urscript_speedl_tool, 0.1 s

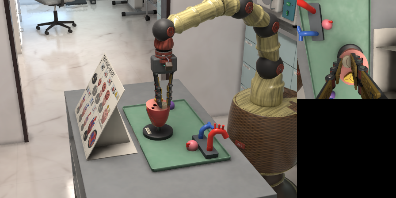R 54 709 1508, 1 100 -4, -97 0 -24, 23. Base. Camera 870, 0 42 91, 100 1 0

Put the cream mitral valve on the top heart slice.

speedl(in_tool([0.001, 0.000, 0.021, 0.00, 0.00, 0.00]), a=5)
rq_move(230)
set_base([0.000, 0.000, 0.00])
